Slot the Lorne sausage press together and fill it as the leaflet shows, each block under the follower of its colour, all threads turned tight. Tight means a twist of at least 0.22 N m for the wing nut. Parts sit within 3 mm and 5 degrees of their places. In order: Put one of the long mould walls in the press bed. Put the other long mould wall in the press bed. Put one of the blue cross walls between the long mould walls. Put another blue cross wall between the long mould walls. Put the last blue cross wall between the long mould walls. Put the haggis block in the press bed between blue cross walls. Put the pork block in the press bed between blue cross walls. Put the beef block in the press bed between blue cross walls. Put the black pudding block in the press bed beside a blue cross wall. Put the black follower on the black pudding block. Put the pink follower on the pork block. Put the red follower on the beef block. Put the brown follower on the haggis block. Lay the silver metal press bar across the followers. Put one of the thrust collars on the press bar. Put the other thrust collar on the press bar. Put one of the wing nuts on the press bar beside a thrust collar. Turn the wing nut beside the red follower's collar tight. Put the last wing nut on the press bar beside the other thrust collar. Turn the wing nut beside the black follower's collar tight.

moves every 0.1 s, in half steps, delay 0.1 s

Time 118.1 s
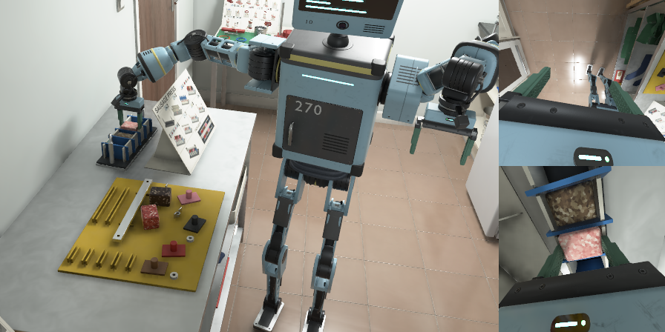C533 R398765723501600500403501524069e467678740 L627661518500600499406500535110e671616581

hold
R500496500
R500476496500498500500
R503454486500498500493
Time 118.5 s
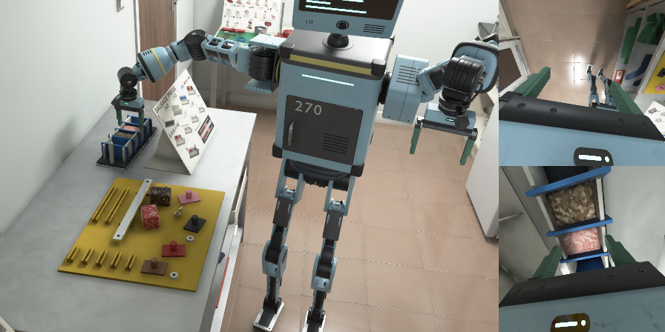C533 R398764723500600500403500524081e467678740 L627662518500600499406500535110e671616581

R504444460500496500500
R503442435500494500500e498482499
R504442419500492500500e493486492
R505442413500490500500e487486487
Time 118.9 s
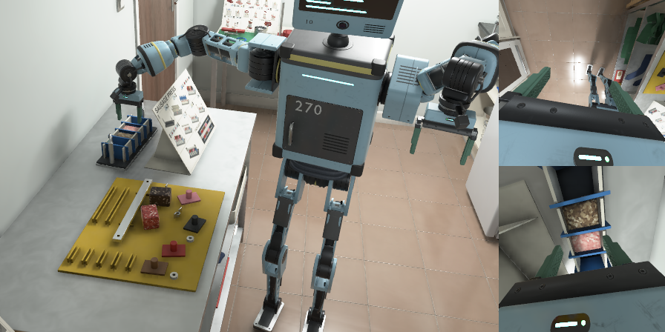C533 R399753715500600500402500521074e467673741 L627661518500600499406500535110e671616581

R506444411500490500500e482490482
R505442413500492500500e479492479
R507446414501492498500e478494473
R509450409500490500500e474496467
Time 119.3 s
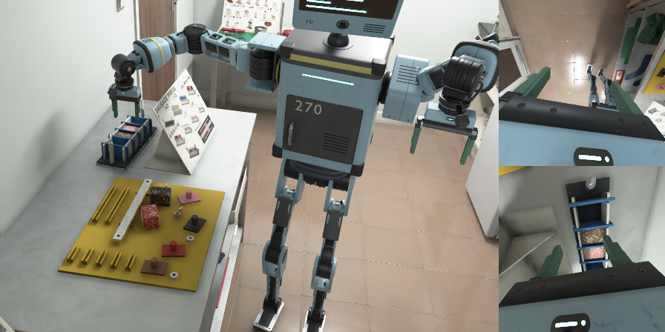C533 R400740696500600500401500514074e464671738 L627661518500600499406500535110e671616582

R512458403500490500500e470498461
R517470403500490500500e469500458
R520484401498488499500e468502453
R523496400498488499500e470502452
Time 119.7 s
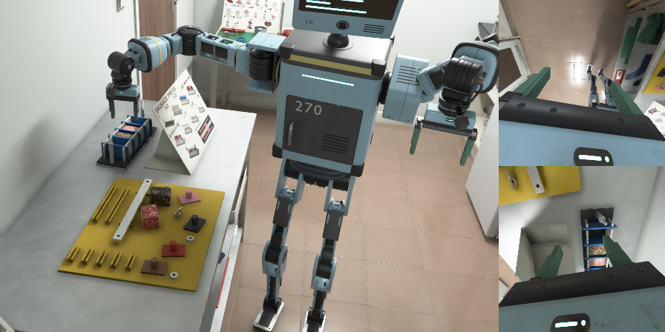C533 R403730675500600501400500506074e458670730 L627661518500600499406500535110e671616581

R527508400500488500500e469504445
R531518401500490500500
R535530406500490500500
R536534409497490501500
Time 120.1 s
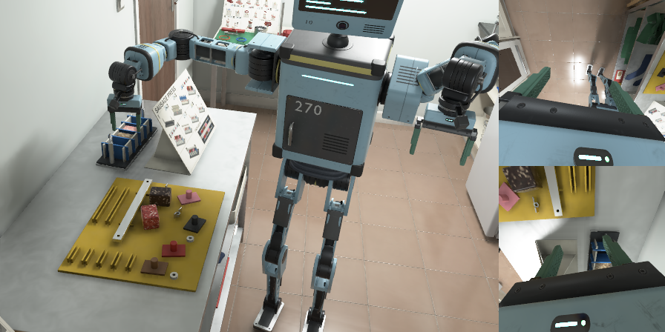C533 R409732653500600501400500498074e451671718 L627662518500600499406501535110e671617581

R538542414498488499500
R537546416500488500500
R538548414500490500500
R540548415500490500500
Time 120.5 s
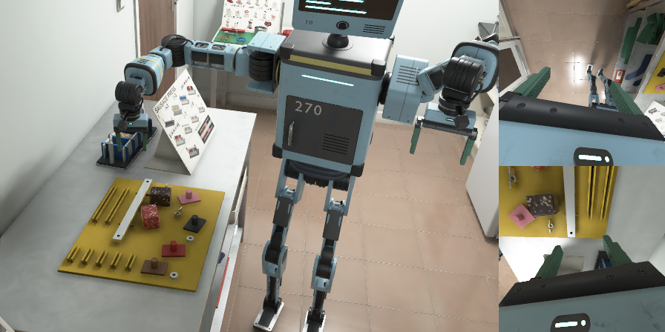C533 R418740634500600500401500489074e446673704 L627661518500600499406500535110e671616581

R539546417499490502500
R537546416499490502500e493512423
R538546414498490499500
R538544414498490499500
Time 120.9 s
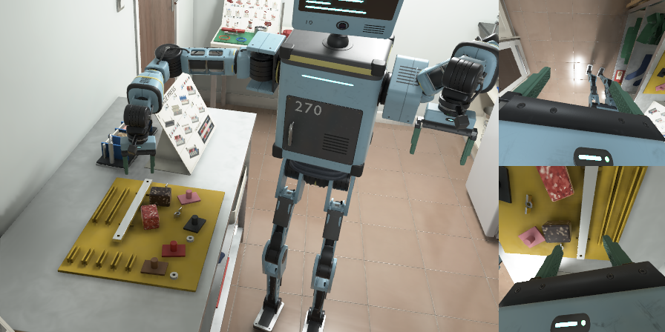C533 R426751615500600501402500482074e443676687 L627661518500600499406501535110e671616581

R538548418500490500500
R537544420499490502500
R530536435499492502500
R520524454500494500500
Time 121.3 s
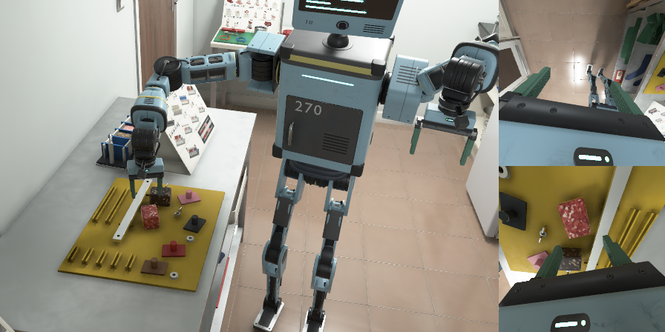C533 R435761596500600500403500474074e445681668 L627662518500600499406501535110e671616581

R511512478
hold
R500500500
hold
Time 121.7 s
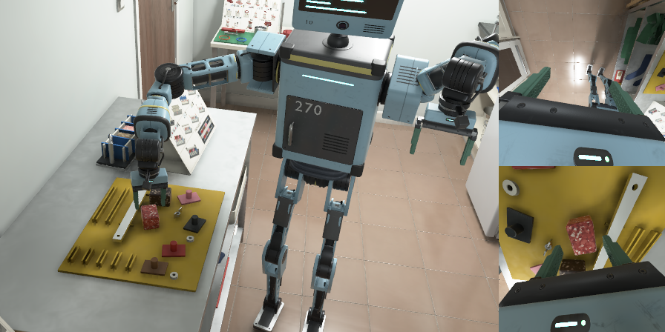C533 R438764590500600501404500472074e447684662 L627661518500600499406500535110e671616581

R500502500
R498516504498504499500
R497532505498508499500
R497536505498506499500
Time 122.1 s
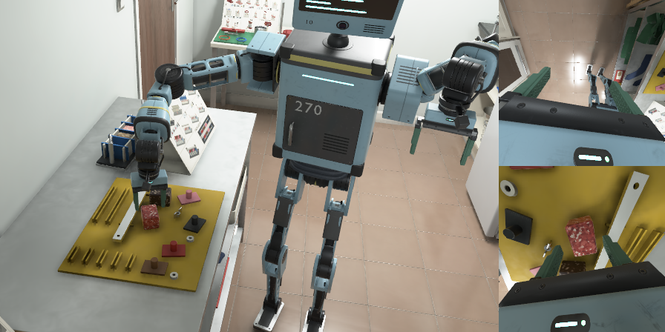C533 R437767590500600500404500474074e447684662 L627662518500600499406500535110e671616581

R499532502
R500520500
hold
hold
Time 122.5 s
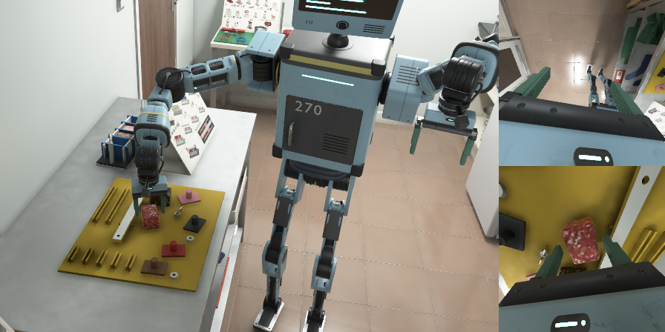C533 R437773591501600499403500475074e447687661 L627662518500600499406500535110e671616581

R499498502500502500474
hold
hold
hold
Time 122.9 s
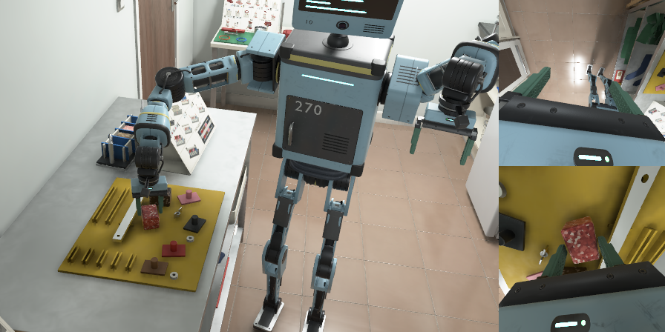C533 R437772591501600499403500476053e447687662 L627661518500600499406500535110e671616581

R500500500500500500494
hold
R500496500
R498476504500502500500
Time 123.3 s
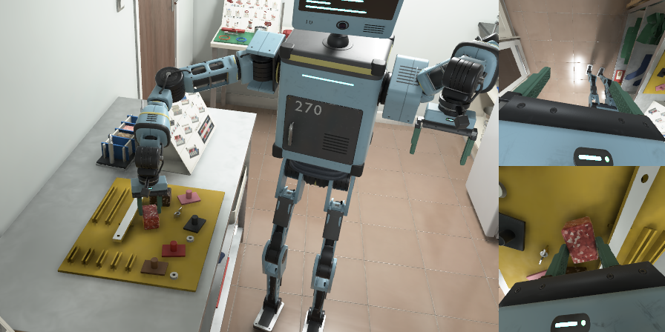C533 R437772591501600499403500476050e447687662 L627661518500600499406500535110e671616581

R494450508500506500500
R487432527500516500507
R478424549500528500500
R473422560500534500500
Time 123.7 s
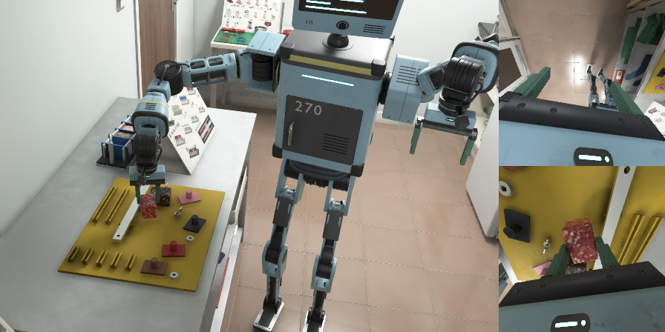C533 R435761595500600499401500485050e445683667 L627661518500600499406500535110e671616581

R473424565500536500500
R473424563500538500500
R472424562500538500500
R471428564500536500500
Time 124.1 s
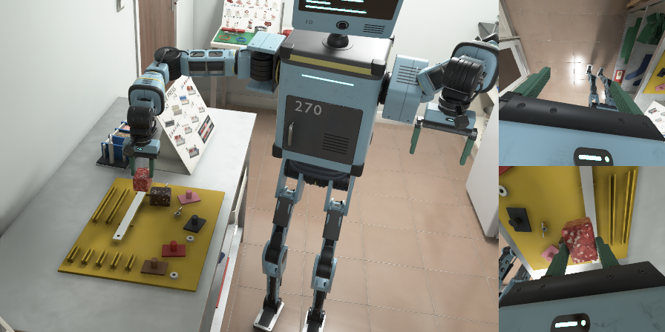C533 R429744609500600499401500513050e443676683 L627661518500600499406500535110e671616581

R471436564502536501500
R471450564502536501500
R471466564500538500500
R471480564500538500500
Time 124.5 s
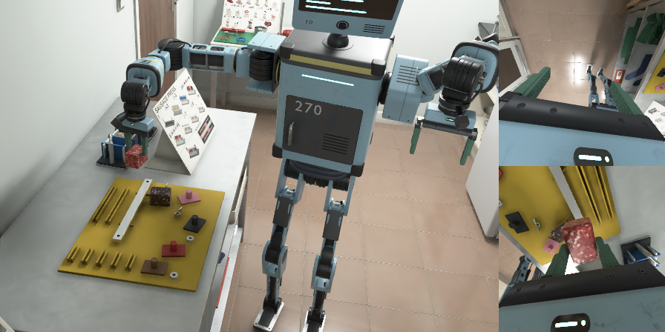C533 R422732624499600499408500540050e444673697 L627661518500600499406500535110e671616581

R472490562500536500500
R472496562500536500500
R471498564500536500500
R473498565500536500500
